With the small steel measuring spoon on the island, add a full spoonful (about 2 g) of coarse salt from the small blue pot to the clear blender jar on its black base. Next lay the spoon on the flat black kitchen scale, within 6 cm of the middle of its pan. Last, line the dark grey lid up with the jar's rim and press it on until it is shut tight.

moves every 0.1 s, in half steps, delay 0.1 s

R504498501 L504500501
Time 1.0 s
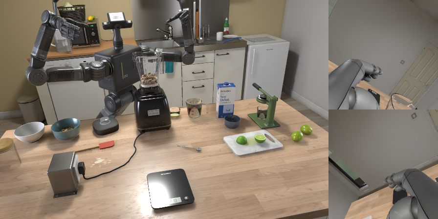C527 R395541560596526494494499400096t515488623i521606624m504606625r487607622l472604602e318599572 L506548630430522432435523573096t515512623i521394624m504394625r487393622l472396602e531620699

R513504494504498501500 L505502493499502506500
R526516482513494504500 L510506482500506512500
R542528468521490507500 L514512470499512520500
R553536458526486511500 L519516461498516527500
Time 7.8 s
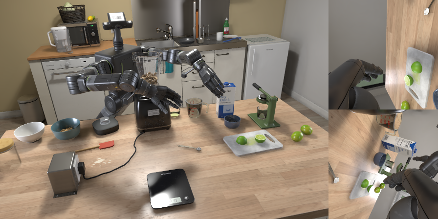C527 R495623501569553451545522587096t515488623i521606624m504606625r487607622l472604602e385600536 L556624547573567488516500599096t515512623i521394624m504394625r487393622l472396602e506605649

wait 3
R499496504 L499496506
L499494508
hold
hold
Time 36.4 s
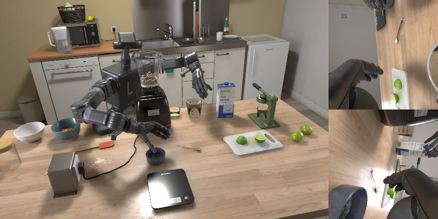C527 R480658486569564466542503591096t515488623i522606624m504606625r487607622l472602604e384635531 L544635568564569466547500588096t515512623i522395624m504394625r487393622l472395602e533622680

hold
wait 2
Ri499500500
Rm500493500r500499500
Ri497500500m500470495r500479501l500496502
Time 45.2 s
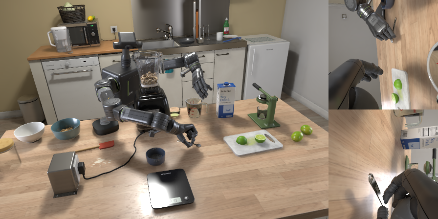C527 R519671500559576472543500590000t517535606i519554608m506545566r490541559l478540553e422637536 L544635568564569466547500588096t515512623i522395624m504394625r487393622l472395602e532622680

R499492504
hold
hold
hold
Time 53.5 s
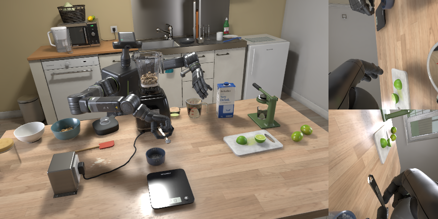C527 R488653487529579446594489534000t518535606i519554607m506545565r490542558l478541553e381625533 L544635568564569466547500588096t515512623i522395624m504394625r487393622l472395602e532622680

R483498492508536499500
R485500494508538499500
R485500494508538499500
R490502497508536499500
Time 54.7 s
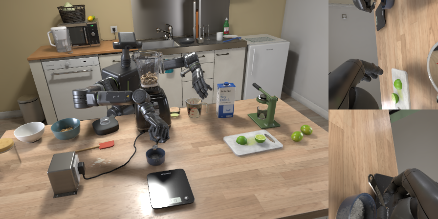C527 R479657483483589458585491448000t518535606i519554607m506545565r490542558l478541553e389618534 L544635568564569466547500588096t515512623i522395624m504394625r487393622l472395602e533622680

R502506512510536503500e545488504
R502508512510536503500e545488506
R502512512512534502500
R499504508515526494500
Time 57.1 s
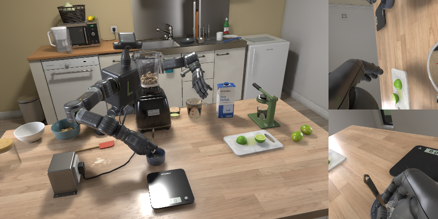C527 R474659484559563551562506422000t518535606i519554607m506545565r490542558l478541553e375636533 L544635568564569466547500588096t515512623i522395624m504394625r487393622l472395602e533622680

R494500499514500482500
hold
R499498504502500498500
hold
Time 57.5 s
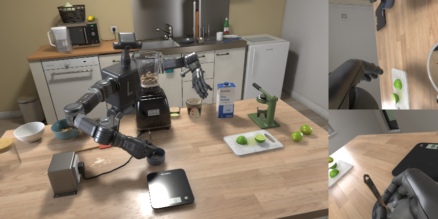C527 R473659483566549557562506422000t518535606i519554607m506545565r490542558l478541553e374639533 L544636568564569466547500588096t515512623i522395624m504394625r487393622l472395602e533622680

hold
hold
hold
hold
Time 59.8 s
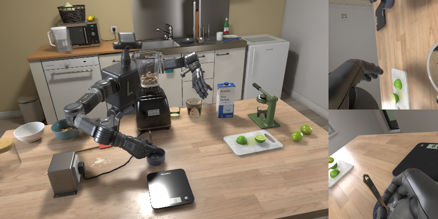C527 R474659483566549557563506422000t518535606i519554608m506545565r490542558l478541553e374639533 L544636568564569466547500588096t515512623i522395624m504394625r487393622l472395602e533622680

hold
hold
hold
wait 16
R505498505495500505500
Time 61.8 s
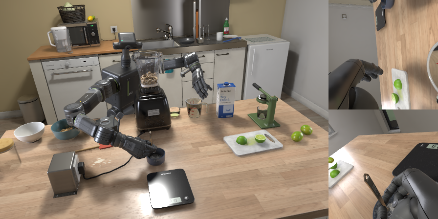C527 R474659483566549557563506422000t517535606i519554608m506545565r490542558l478541553e374639533 L544636568564569466547500588096t515512623i522395624m504394625r487393622l472395602e533622680

R509498505489500512500
R513498506484500516500
R515500506480500519500
R517500506479500521500
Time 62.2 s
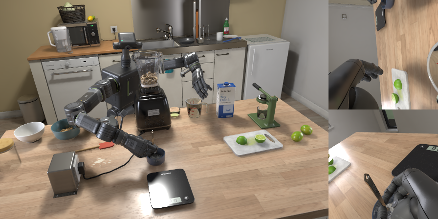C527 R475660483562558553562505422000t517535606i519554608m506545565r490542558l478541553e375638533 L544636568564569466547500588096t515512623i522395624m504394625r487393622l472395602e533622680

R519498507477500523500e520476497
R519498507477500523500e520470499
R517498508477500523500e520476499
R515500508479500521500
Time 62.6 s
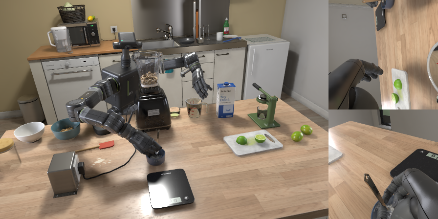C527 R479661484551575542562502421000t517535606i519554608m506545565r490542558l478541553e378633532 L544635568564569466547500588096t515512623i522395624m504394625r487393622l472395602e533622680

R515502506480500519500
R515508508486498514500
R512520511491498509500
R507524507495500505500
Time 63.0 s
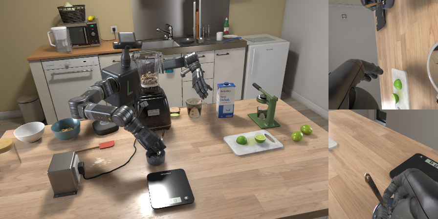C527 R482662484541586532562500421000t517535606i519554608m506545565r490542558l478541553e382630532 L544636568564569466547500588096t515512623i522395624m504394625r487393622l472395602e533622680

R503522504
R496516503498500502500
R494510501495500507500
R494504499489500512500
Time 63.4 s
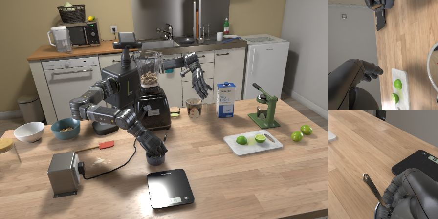C527 R482668485537588529562500422000t517535606i519554608m506545565r490542558l478541553e383631532 L544636568564569466547500588096t515512623i522395624m504394625r487393622l472395602e533622680

R496500499486500516500
R494502499485500520500
R494504497485500522500t501503499i501496498
R491506495483502523500m500500499r500500499l500501499
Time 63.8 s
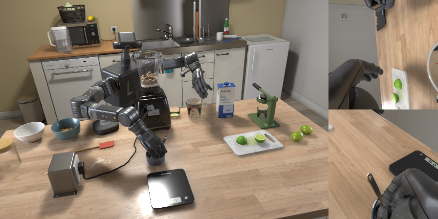C527 R481669484527594520562499422000t517535606i519554608m506545565r490542558l478541553e384629532 L544635569564569466547500588096t515512623i522395624m504394625r487393622l472395602e533622680

R489508495483502523500t501505498i501495498m500500498e518482500
R489510495485500522500r500501498
R492510497483500525500t501507497i501495498
R494506499481500525500i501494497m500500499l500500499
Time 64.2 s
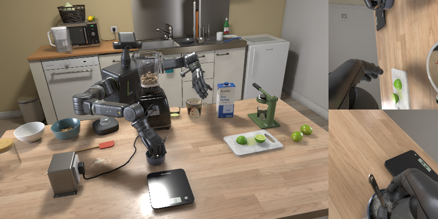C527 R479670482511599508562499421000t518535606i519553607m506545564r490543557l478541552e387626532 L544636568564569466547500588096t515512623i522395624m504394625r487393622l472395602e533622679

R494504499481500525500
R494506497483500525500
R492508497483500525500
R492506497485502522500
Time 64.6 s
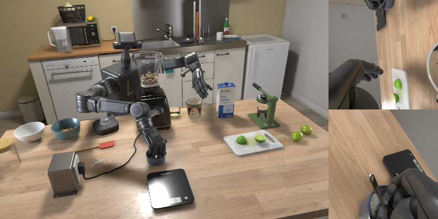C527 R477671480494600494562499422000t518535606i519553607m506545563r490543556l478541551e391623532 L544635569564569466547500588096t515512623i522395624m504394625r487393622l472395602e533622679

R492506497487502520500
R494504497487500520500t500508496i501493496
R496500499485500522500e525484507
R498496502483500523500
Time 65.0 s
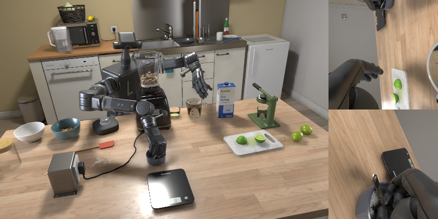C527 R475671479479596483562499422000t518535606i519553607m506545563r490543556l478541551e395622533 L544636568564569466547500588096t515512623i522395624m504394625r487393622l472395602e532622679

R503490506481500525500
R505486509480502529500t501507497i501494497
R510480511478502529500
R512476512478500529500t501504498i501496498
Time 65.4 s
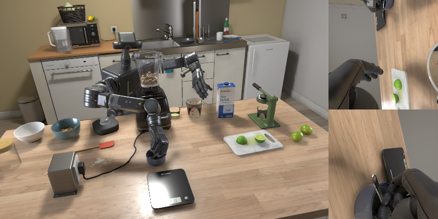C527 R475670479462587470562500421000t517535606i519553608m506545563r490543556l478541551e402618534 L544636568564569466547500588096t515512623i522395624m504394625r487393622l472395602e533622679

R512476512478500529500t501504499m500500501l501500501
R512480514478500529500r500499501
R512482514480500527500m500500502e544504510
R507488509486500516500i500496498r500499501l500500501
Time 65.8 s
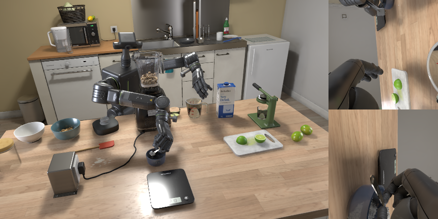C527 R477665480444571456562500421000t517535607i519553608m506545564r490543556l478541551e413615537 L544635568564569466547500588096t515512623i522395624m504394625r487393622l472395602e533622680

hold
R498498502
hold
R501496504
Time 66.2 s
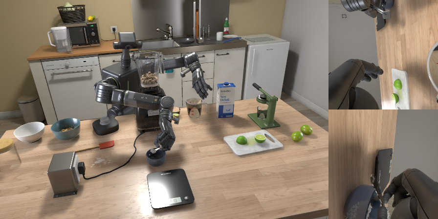C527 R478664481440564452562500421000t517535607i519553608m506545565r490542557l478541552e416616538 L544635568564569466547500588096t515512623i522395624m504394625r487393622l472395602e532622680

hold
hold
hold
hold
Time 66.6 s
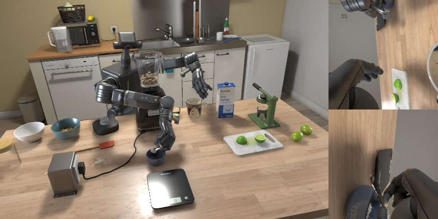C527 R478664481440564452562500421000t517535607i519553608m506545565r490542557l478541552e416616538 L544636568564569466547500588096t515512623i522395624m504394625r487393622l472395602e532622680

hold
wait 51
R499496504501500494500
R499492504504500487500
R499490504505500481500
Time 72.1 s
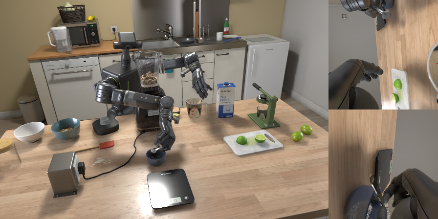C527 R478664481441565453562499421000t517535607i519553608m506545565r490542557l478541552e415616538 L544636568564569466547500588096t515512623i522395624m504394625r487393622l472395602e532622680

R499490504507502477500
R499492504509502475500
R501490504509502475500
R501490506508500473500
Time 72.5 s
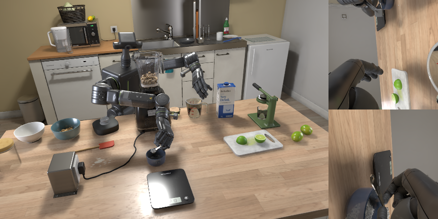C527 R479663482452576457560493421000t517535607i519553608m506545565r490542557l478541552e409616536 L544635568564569466547500588096t515512623i522395624m504394625r487393622l472395602e532622680

R499490506508500473500
R497490505507502475500
R499490504507502477500
R501492504505500479500
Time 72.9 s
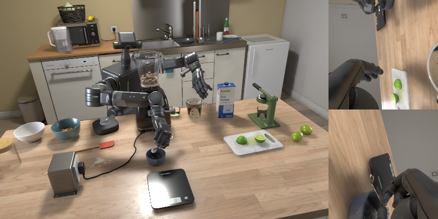C527 R479662482468587462558486419000t517535607i519553608m506545565r490542557l478541552e402618534 L544635568564569466547500588096t515512623i522395624m504394625r487393622l472395602e532622680

R499494504504502485500
R499496504503502492500
hold
hold
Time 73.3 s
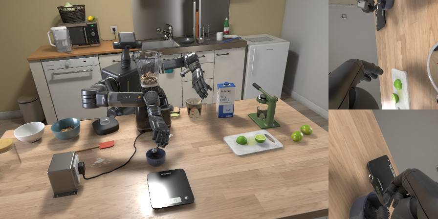C527 R479661483478591466555483418000t517535607i519553608m506545565r490542557l478541552e398619534 L544635568564569466547500588096t515512623i522395624m504394625r487393622l472395602e532622680

hold
hold
hold
hold
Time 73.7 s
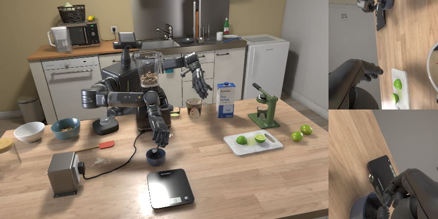C527 R480661483478591466555483418000t517535607i519553608m506545565r490542557l478541552e398619534 L544636568564569466547500588096t515512623i522395624m504394625r487393622l472395602e533622680

hold
hold
hold
hold
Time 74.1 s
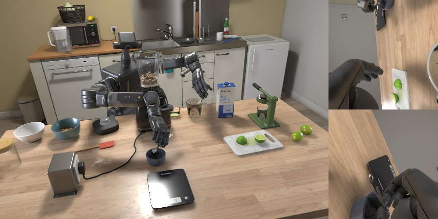C527 R479661483478591466555483418000t517535607i519553608m506545565r490542557l478541552e398619534 L544636568564569466547500588096t515512623i522395624m504394625r487393622l472395602e532622680

hold
hold
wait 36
R501472504498492502500e499484504
R503442504497482506500
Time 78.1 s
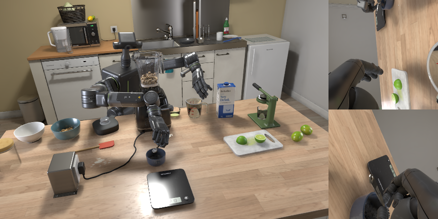C527 R479661483478591466556483419000t517535607i519553608m506545565r490542557l478541552e398619534 L544636568564569466547500588096t515512623i522395624m504394625r487393622l472395602e532622680

R503416506497476510500i501495497
R503404510498474512500t501504499
R504392512498474512500
R502388516498472512500i501496497e504460516
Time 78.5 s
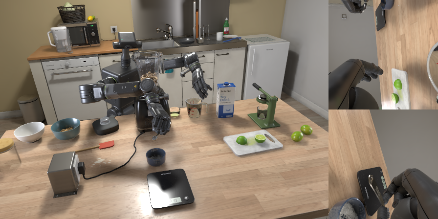C527 R480643484478589460571486430000t517534607i519553608m506545565r490542557l478541552e397613535 L544635568564569466547500588096t515512623i522395624m504394625r487393622l472395602e532622680

R499388520500472512500t501504498e504460518
R498388527499470510500e506462517
R496390531499468510500e507462519
R495392537499468508500e509460521
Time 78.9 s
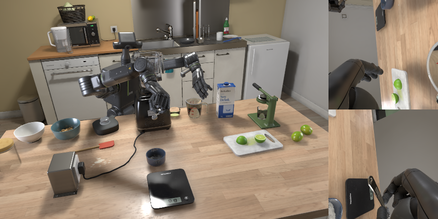C527 R480619488480587455585492448000t518534607i519553607m506545565r490542557l478541552e397605539 L544636568564569466547500588096t515512623i522395624m504394625r487393622l472395602e532622680

R494394543499466508500e509462521
R491398550499464506500e505462522
R488404558501464504500e503468520
R485410567500464502500e500472518
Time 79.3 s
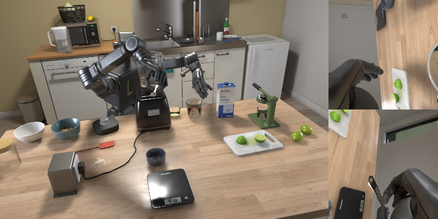C527 R479597497488586450596497472000t518534607i519553607m506545565r490542557l478541552e398596543 L544635568564569466547500588096t515512623i522395624m504394625r487393622l472395602e532622680

R484418573500462500500e494474517
R481426581500462498500
R478438588499464496500
R477446594501464494500
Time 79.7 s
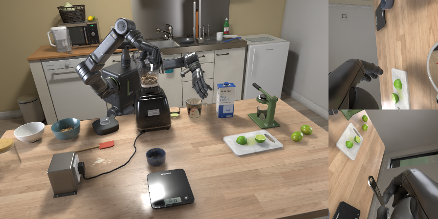C527 R476580513503586448600496500000t518534607i519553607m506545565r490542557l478541552e396591547 L544636568564569466547500588096t515512623i522395624m504394625r487393622l472395602e532622680

R475456598501462494500t501505498
R474464601501462492500t501506497i501495497m500500499r500501499
R472470605503464490500t501507497i501494497l501500499e468500500
R472476607503464490500t501508496m500500498
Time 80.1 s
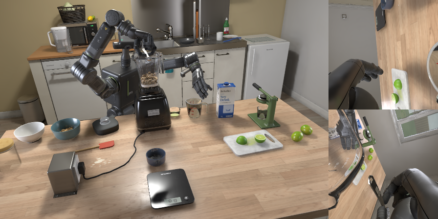C527 R471571534522585452596491528000t518535607i519553607m506545564r490543557l478541552e391590547 L544636568564569466547500588096t515512623i522395624m504394625r487393622l472395602e532622679

R473478609503464490500t501508496i501493496l500500499
R474476607503464490500t501508496e497512492
R476470600503464490500r499500499e507506495
R479466594507466491500e508496501
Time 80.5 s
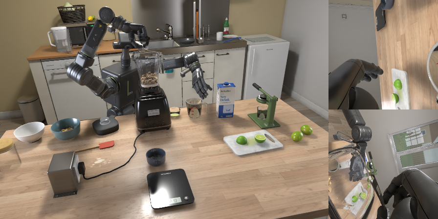C527 R466566557541582461584483552000t518535606i519553608m506545563r490543556l478541551e386591547 L544636568564569466547500588096t515512623i522395624m504394625r487393622l472395602e532622679

R484462575517474494500
R489464550527484494500
R495474523536494497500t500507497m500501500
R501482504538502499500t500504498i501495497
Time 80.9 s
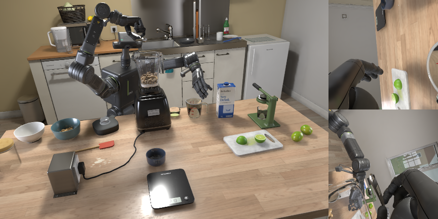C527 R463559571551584481573470562000t518535606i519553608m506545563r489543556l478541551e388590547 L544635569564569466547500588096t515512623i522395624m504394625r487393622l472395602e532622679

R502486498538506499500t500503499i501496498m500500501r500500501
R500488500538506499500l501500501
R500488498538506501500m500499502
R500488498536506501500t501504498r500500501
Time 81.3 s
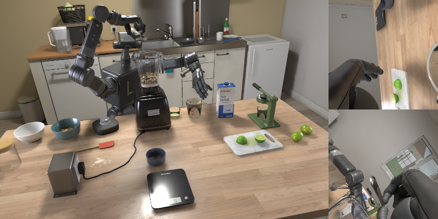C527 R463556571551586504574454548000t517534607i519553608m506545564r490543557l478541552e388593545 L544636568564569466547500588096t515512623i522395624m504394625r487393622l472395602e532622679

R502490498536506499500e489516491
R501490496538506499500e486518490
R499490494538504499500e488522488
R499490496536504499500e488520489
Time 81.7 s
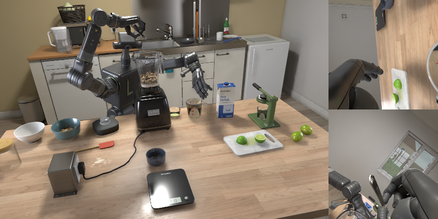C527 R464554571551582526576443530000t517534607i519553608m506544565r490543557l478541552e386596543 L544635568564569466547500588096t515512623i522395624m504394625r487393622l472395602e532622679

R499490496536504499500
R500492498538504499500
R499492496538504499500
R499492494538504499500
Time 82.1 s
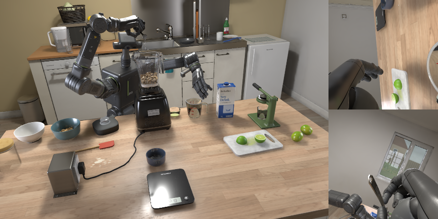C527 R464552570553571547576436510000t517534607i519553608m506544565r490543557l478541552e383601541 L544636568564569466547500588096t515512623i522395624m504394625r487393622l472395602e532622679

R499494494536504499500
R499494496536504499500
R497494496538504499500
R497496494538502497500
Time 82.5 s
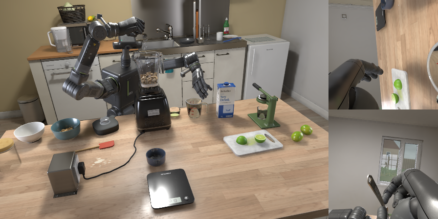C527 R464551569555555563576436489000t517534607i519553608m506544565r490543557l478541552e380607539 L544635568564569466547500588096t515512623i522395624m504394625r487393622l472395602e533622679

R499496494538502497500
R499498496536502499500e473522498
R499498496536502497500
R497496496534502497500
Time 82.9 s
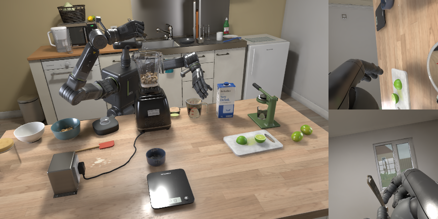C527 R464550567557534575575441470000t517534607i519553608m506544565r490543557l478541552e375613537 L544635568564569466547500588096t515512623i522395624m504394625r487393622l472395602e533622679

R498498498528502498500
R500500500522502497500
R500500500512500498500
hold
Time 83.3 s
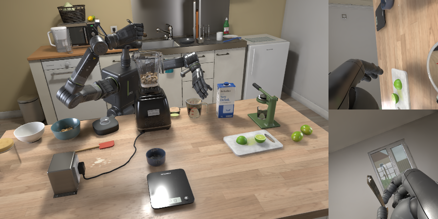C527 R463549566558517579573446458000t517534607i519553608m506544565r490543557l478541552e371617537 L544636568564569466547500588096t515512623i522395624m504394625r487393622l472395602e533622680

R499496504
hold
hold
hold
